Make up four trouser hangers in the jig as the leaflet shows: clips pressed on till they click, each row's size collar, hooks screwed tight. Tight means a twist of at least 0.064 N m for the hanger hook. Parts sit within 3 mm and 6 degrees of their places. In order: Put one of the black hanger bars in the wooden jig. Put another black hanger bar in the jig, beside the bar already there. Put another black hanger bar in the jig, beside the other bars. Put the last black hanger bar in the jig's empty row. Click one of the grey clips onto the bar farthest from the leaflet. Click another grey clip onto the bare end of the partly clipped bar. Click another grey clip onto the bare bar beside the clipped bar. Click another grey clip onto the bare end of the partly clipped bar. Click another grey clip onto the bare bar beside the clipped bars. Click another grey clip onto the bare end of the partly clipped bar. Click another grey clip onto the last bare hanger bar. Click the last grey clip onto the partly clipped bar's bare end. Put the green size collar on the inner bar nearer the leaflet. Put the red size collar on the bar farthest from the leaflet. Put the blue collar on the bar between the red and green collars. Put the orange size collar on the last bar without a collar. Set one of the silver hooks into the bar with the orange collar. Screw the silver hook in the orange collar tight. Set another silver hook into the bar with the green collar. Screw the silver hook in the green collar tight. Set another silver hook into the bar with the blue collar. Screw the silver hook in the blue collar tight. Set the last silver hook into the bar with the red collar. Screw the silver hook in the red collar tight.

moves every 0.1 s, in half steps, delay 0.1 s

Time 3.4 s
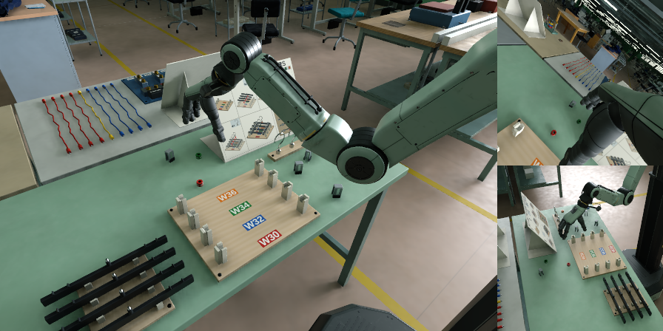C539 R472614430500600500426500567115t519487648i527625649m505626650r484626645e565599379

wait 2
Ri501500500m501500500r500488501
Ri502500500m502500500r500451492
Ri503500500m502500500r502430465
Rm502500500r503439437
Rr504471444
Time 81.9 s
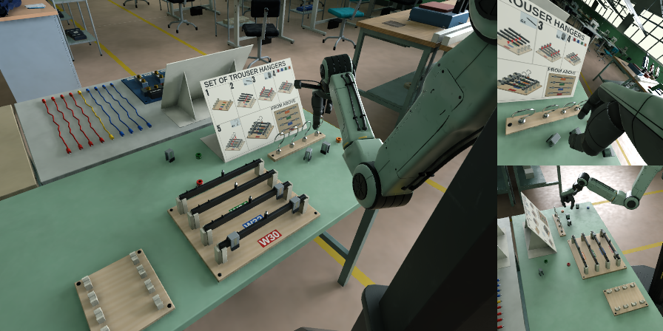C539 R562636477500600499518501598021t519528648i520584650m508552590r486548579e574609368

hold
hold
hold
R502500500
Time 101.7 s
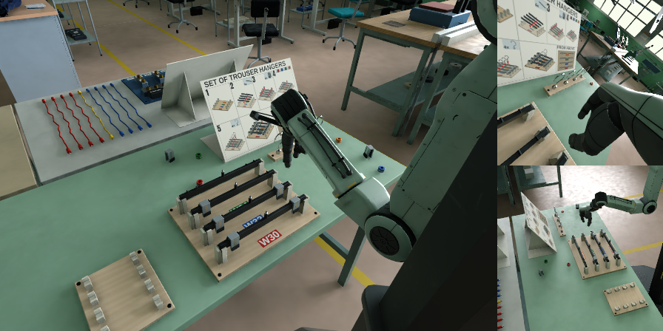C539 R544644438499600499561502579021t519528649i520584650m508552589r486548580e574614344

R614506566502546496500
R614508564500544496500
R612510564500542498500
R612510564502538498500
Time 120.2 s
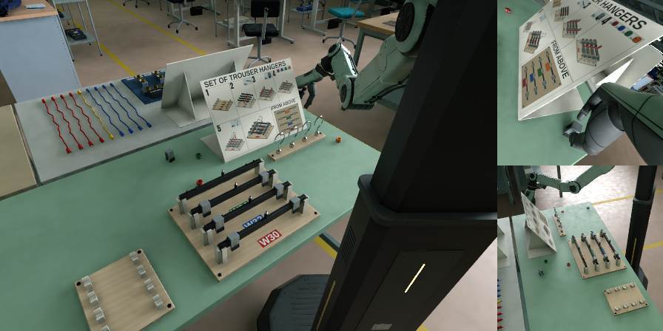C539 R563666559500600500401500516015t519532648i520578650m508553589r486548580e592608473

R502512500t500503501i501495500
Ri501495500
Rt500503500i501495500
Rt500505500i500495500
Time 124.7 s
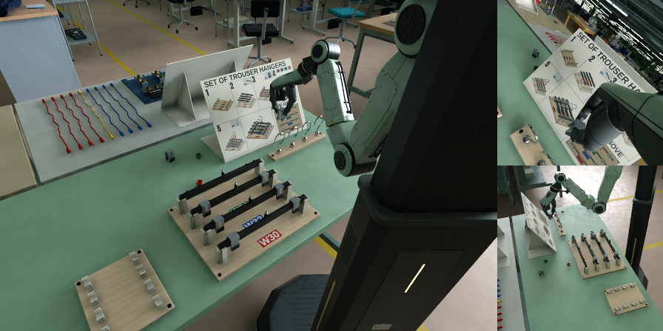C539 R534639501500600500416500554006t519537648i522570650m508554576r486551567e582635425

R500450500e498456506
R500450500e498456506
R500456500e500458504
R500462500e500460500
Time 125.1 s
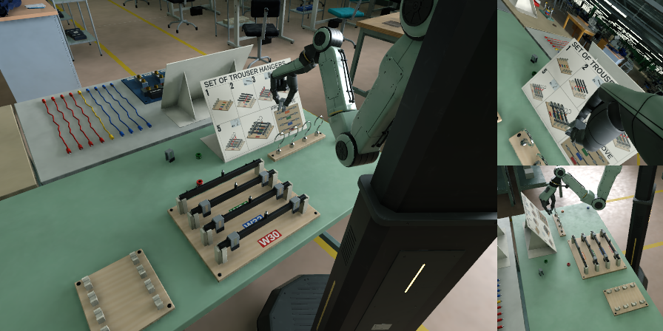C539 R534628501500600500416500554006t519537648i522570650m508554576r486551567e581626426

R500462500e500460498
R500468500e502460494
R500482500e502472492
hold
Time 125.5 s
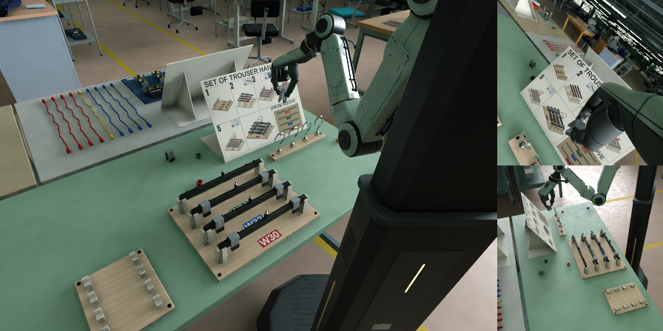C539 R534620501500600500416500554006t519537648i522570650m508554576r486551567e581617426

hold
hold
hold
R498498498
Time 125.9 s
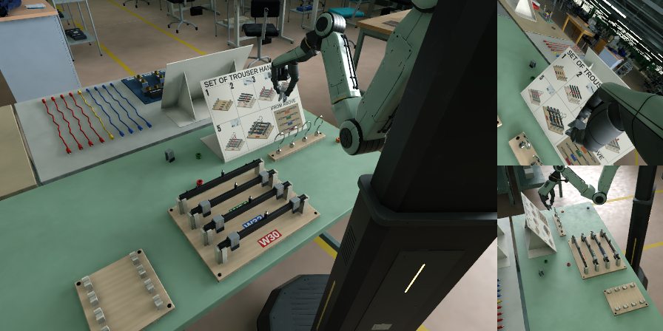C539 R534620501500600500416500554006t519537648i522570650m508554576r486551567e582616425

R482504489
R461512477500502500500
R438520456500506500500
R424524441500508500500
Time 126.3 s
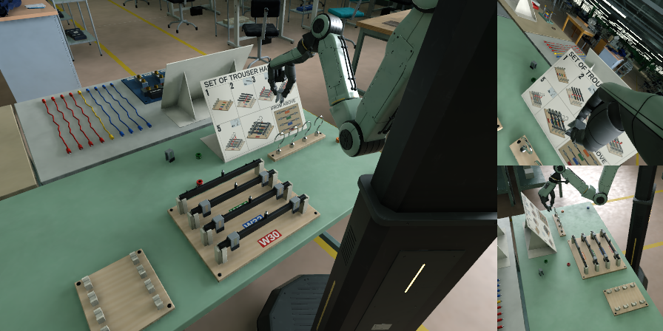C539 R530621499500600500416500554006t519537648i522570650m508554576r486551567e581617423

R424526429500512500500
R433524424502516502500
R445522418502518502500
R457524414500518502500
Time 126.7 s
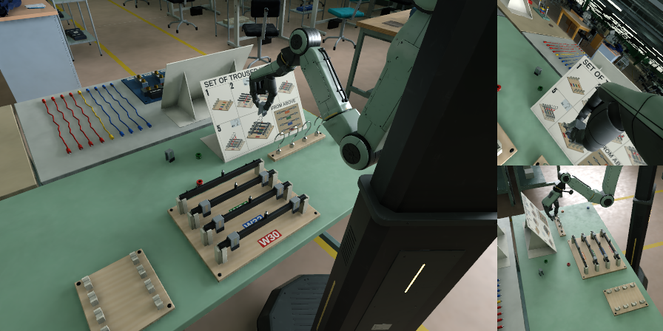C539 R512627482501600501423500563006t519537648i522570650m508554576r486551567e582619409

R467524413498518502500
R477524413498520502500
R487526413500520500500
R495532416500518500500
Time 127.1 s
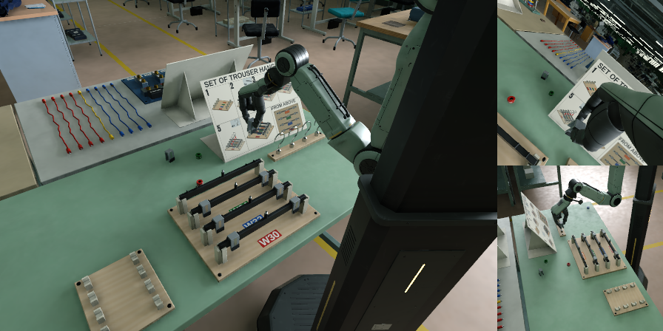C539 R506632465500600500432500573006t519537648i522570650m508554576r486551567e588619401

R501538422498516502500
R504542434498514502500
R503540458498510500500
R503534480
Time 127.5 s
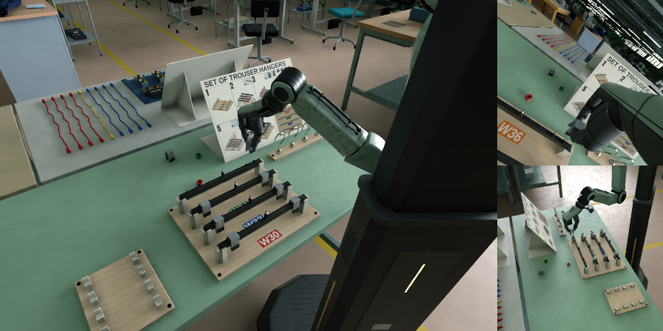C539 R506640448500600501442499581006t519537648i522570650m508554576r486551567e599619396

R500520494
R500506500500500500500
hold
R500500500
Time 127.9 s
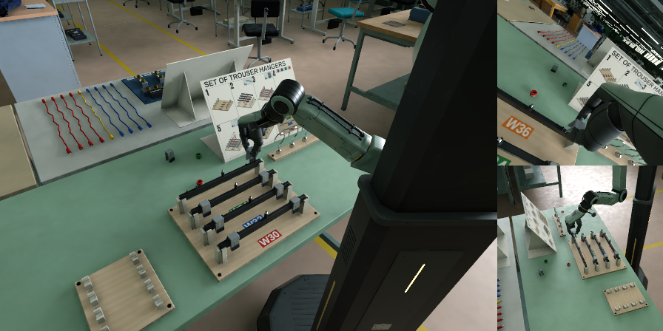C539 R506644445500600500444500583006t519537648i522570650m508554576r486551567e602619396

hold
Rt503515496i502486496r500501500
hold
hold
R500520498500502500500
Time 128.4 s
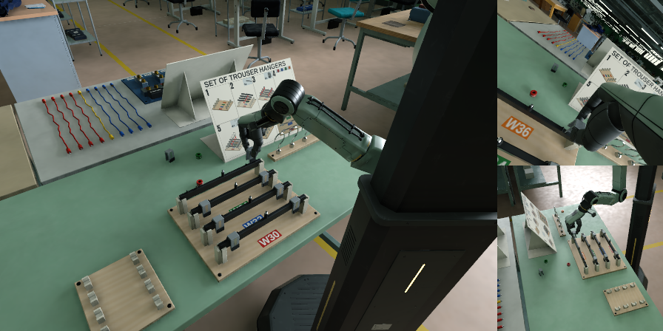C539 R506645445500600500444500583006t520538648i521570650m508554576r486552567e602619396

R498540498500506500500
R498548498
R498544498
R500532500
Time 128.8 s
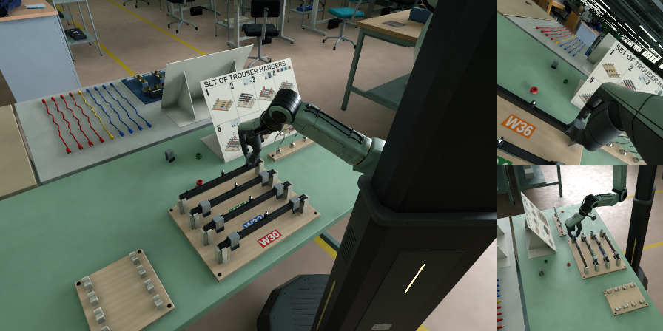C539 R506652445500600500446500584006t520538648i521570650m508554576r486552567e604618395

R500520500
R500516500
R500514500
R500508500
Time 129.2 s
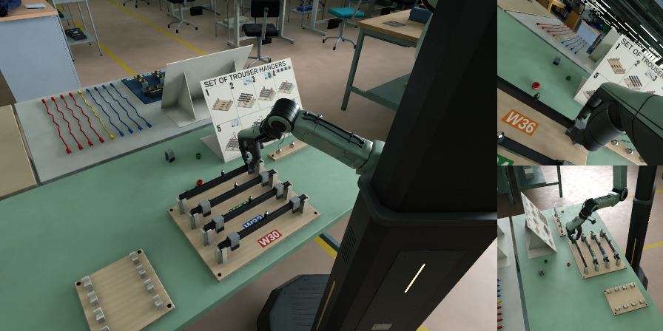C539 R505657445500600500446500584006t520538648i521570650m508554576r486552567e605618395

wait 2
Rt501507498i501492498
R500502498t500501500i500500501
Rt500499500i500501500
hold
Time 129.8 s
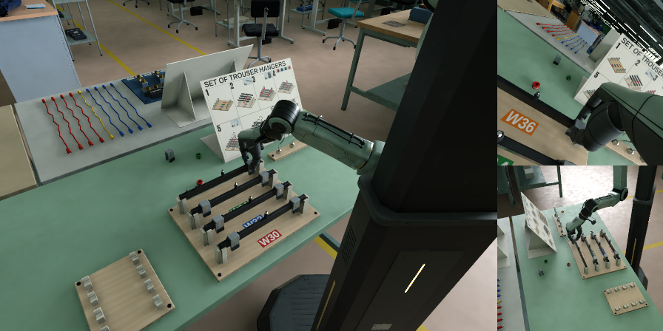C539 R506658445500600501446499584006t520537648i521571651m508554576r486552567e606618395

R500500500t500499500i500500499
R500494500t501499500i500501500
R500474500t500495500i499505500m500500501r500500501
R496452502t500490500i498512499m500500502r500498505
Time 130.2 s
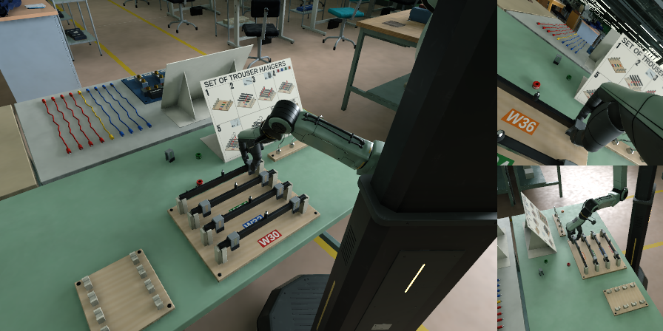C539 R506657445500600500446500584009t520535649i521572651m508554576r486552567e606618395

R480450507500496500500m500498508r500499506
R457462516498492500500t500496500m500499505r500499506
R423478529498488500500i500502500m500499508r500499506
R396494540500484500500t500502500m499500506r500498505
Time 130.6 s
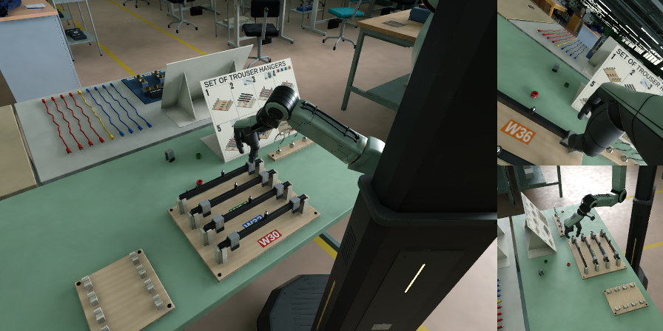C539 R501648446500600500443500582023t519526649i520584650m508553582r486551573e598619397

R384506544500482500500m499500506r500498505
R382512544500482500500
R384514544502484500500m500500502
R384516544502486502500m500500502
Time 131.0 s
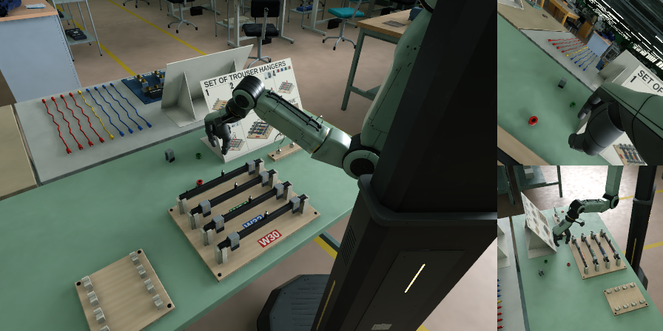C539 R477649456501600499433501574021t520528649i520584650m508552588r486548579e575618406

R386516544500486504500
R388516542500488504500
R397512538502492502500
R411510533502494502500
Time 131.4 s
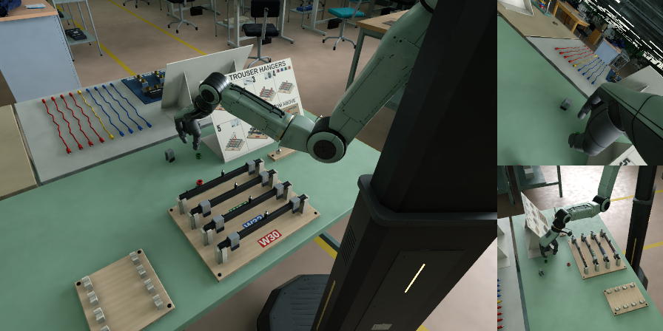C539 R451652466501600499426502567021t520528649i520584650m508552590r486548580e553612416

R437506524
R463502515
R484500505
hold
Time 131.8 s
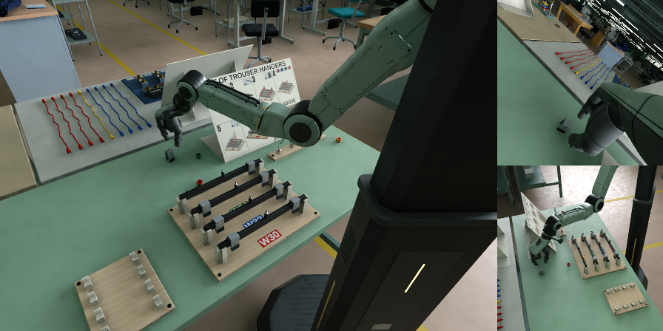C539 R436654471501600499424501565021t520528649i520584650m508552590r486548580e540605421

hold
hold
hold
R488520504t500503500i500497500
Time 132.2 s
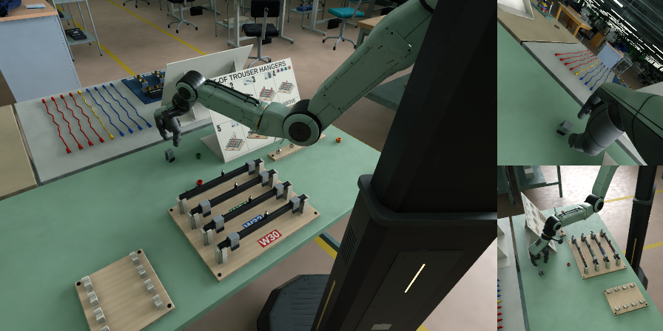C539 R436654471500600500424500565021t520528649i520584650m508552590r486548580e540605421

R476538505t500505500i500496500
R480550503502502502500i500496500
R492554502t500504500i500495500
R500544500t499504500i500495500
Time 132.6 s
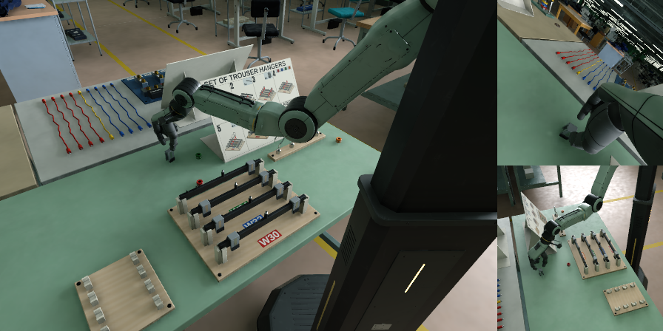C539 R432661472500600500424500565015t520532649i520581650m508552590r486548580e537603422

R502526500i500495500
R502512500t500504500i501495500
Rt500504500i500495500
Rt500504500i500495500
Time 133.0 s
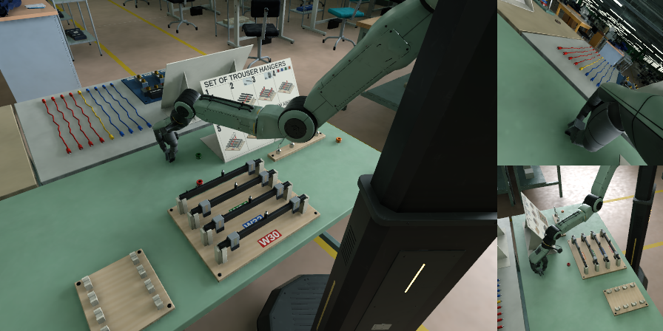C539 R432668472499600500425499566008t519537649i521575650m508552590r486548580e537603422

Rt500499500i500497500
Rt501505498i501495498m500500499r500500499
Rt501511497i502490497m500500496r500500497
Rt502516495i502486495r500500496
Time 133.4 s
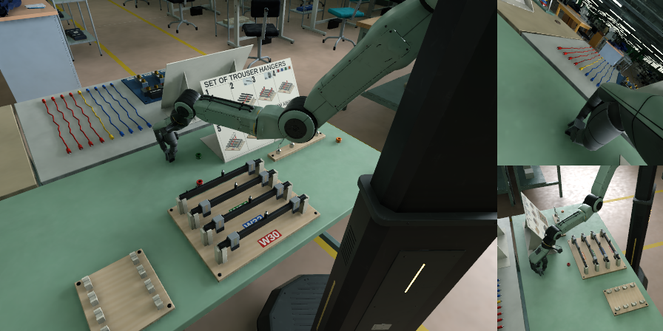C539 R432668472499600501425499566006t519537649i521572650m508552590r486548580e537603422

Rm500500496
Ri502486495m500500496r500500497
Rr500500497
Rm500500496r500500497
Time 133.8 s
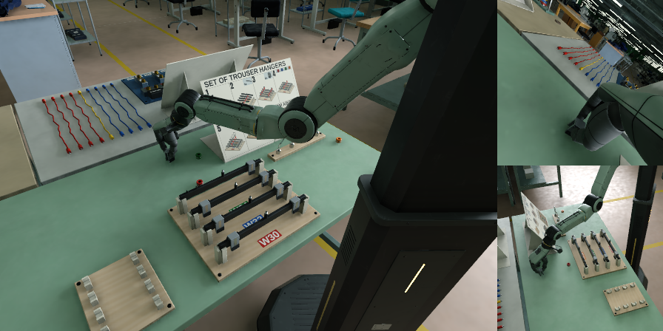C539 R432668472499600501425499566004t520540648i521572650m508553585r486548575e537603422

Rm500500496r500501497
R500496500r500501497
R500478498m500500496r500501497
R502456496
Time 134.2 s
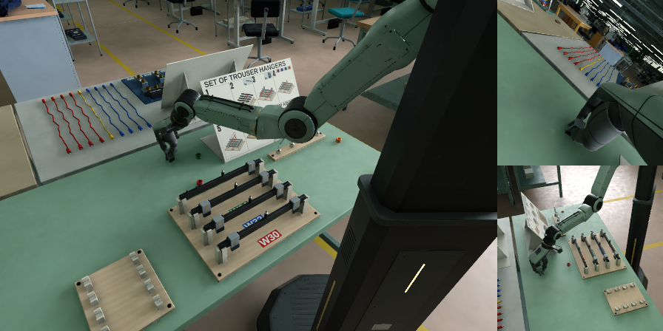C539 R432667472499600501425499566004t520539648i521572650m508553580r486549571e537603422

R511448480500502500500m500501497r500501497
R521450459498504498500
R534452433498508498500
R543452415500510500500m500500499r500502499
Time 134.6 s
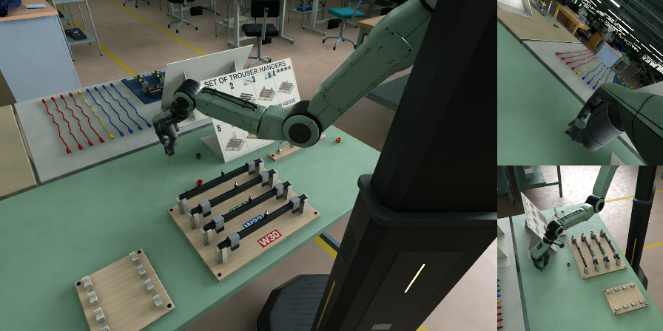C539 R434657468499600500426499567004t520539648i521572650m508554577r486550568e541605419

R549458404500512498500
R552462400500512498500
R554468396498512498500
R554472396498512498500
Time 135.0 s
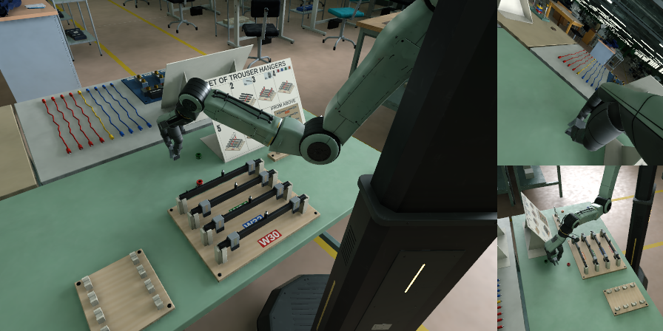C539 R445647448498600501432498573004t520539648i521572650m508554576r486552567e551612409

R554478396498512496500
R554484396498512496500
R549492404498512498500
R543504419498510498500
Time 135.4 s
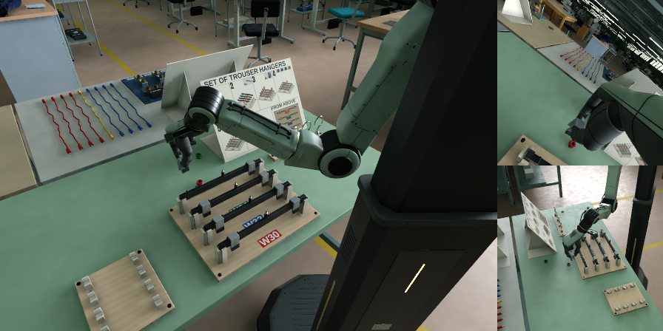C539 R457641425499600501439498579004t520539648i521572650m508554576r486552567e560615401

R528518449498506496500
R513524474
R504518490
hold
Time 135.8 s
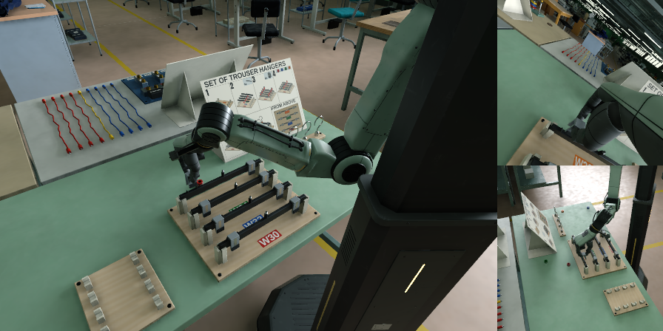C539 R463645412500600501443499582004t520539648i521572650m508554576r486552567e565617398

hold
hold
hold
R500518500500506500500
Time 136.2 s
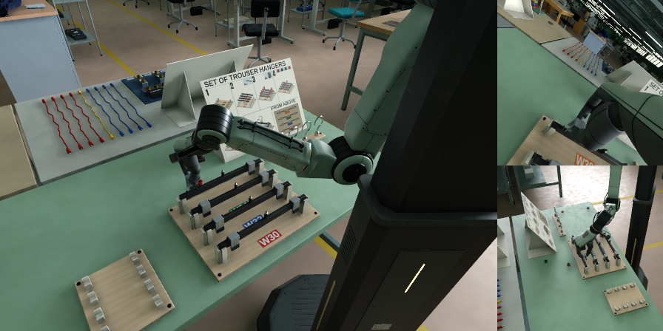C539 R463645412500600500443500582004t520539648i521572650m508554576r486552567e565617398

R498536500500508500500
R500546498
R500546498500502500500
R500534500
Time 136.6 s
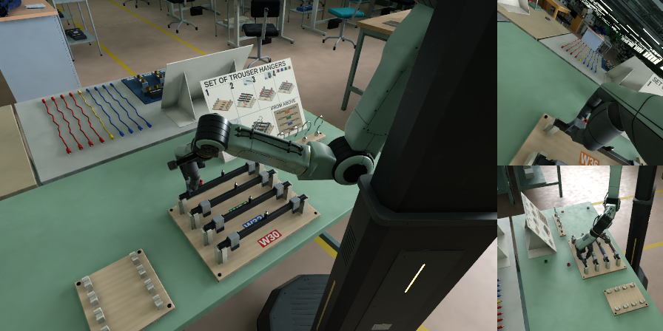C539 R463651412500600500446500584004t520539648i521572650m508554576r486552567e566617398

R500520500
R502516500
R500514500
R500508500
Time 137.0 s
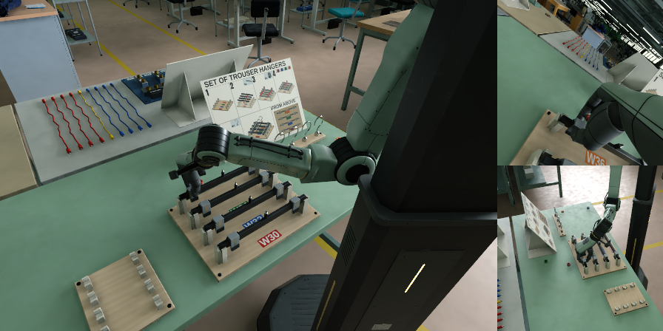C539 R463657412500600500446500584004t519539648i521572650m508554576r486552567e567617398

hold
hold
hold
Rt501507498i501493498
R500502500t501500500i500499500
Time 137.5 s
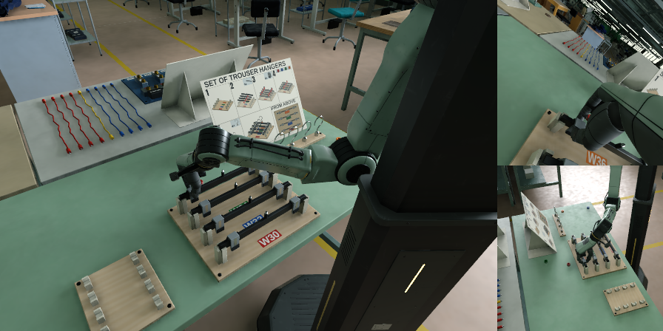C539 R463658412500600500446500584005t519539648i521572650m508554576r486552567e567617398

Rt500499500i500501500
R500500500
Rt500499500i500501500
R500494500i500501500
R500474500t500495500i499505500m500500501r500500501
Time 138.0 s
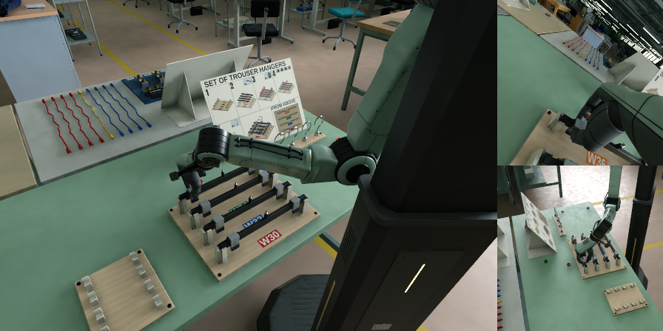C539 R463658412500600500446500584008t519537648i521573650m508554576r486552567e567617398

R500454502t500491500i498510500m500500502r500498505
R499452518502498498500m500499509r500499506
R497462542504498496500i499506500m500499506r500499506
R493484576504496494500m500497506r500499506
